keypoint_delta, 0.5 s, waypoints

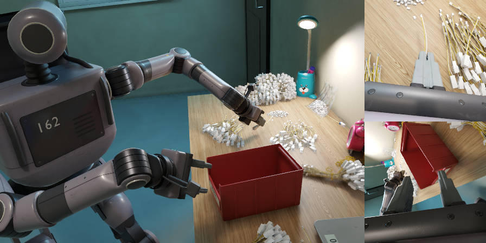R -3 467 652, 60 56 57, -27 81 -52, 45. L 245 633 1218, 55 71 44, 63 -1 -78, 1. Camera 685, -5 44 90, 99 10 0

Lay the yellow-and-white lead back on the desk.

R500500500 L501534501496500505501499498
